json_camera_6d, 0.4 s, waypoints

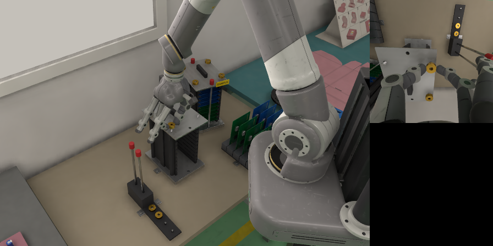R -45 -3 1193, -7 78 63, -76 37 -53, 22, tips 0 -24 176, 30 105 171, 0 21 178, -30 109 169. Base. Camera 1826, 1 -75 -66
{"arm": {"position": [-0.045, -0.003, 1.193], "rotation": [0.643, 0.513, -0.569, -0.763, 0.366, -0.533], "gripper": 0.022, "thumb": [0.000, -0.024, 0.176], "index": [0.030, 0.105, 0.171], "middle": [0.000, 0.021, 0.178], "ring": [-0.030, 0.109, 0.169]}, "base": [0.000, 0.000, 0.000]}

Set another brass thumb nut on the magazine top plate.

{"arm": {"position": [-0.045, 0.000, 1.195], "rotation": [0.643, 0.513, -0.569, -0.763, 0.365, -0.533], "gripper": 0.007, "thumb": [0.000, -0.020, 0.175], "index": [0.030, 0.105, 0.171], "middle": [0.000, 0.015, 0.176], "ring": [-0.030, 0.113, 0.166]}, "base": [0.000, 0.000, 0.000]}
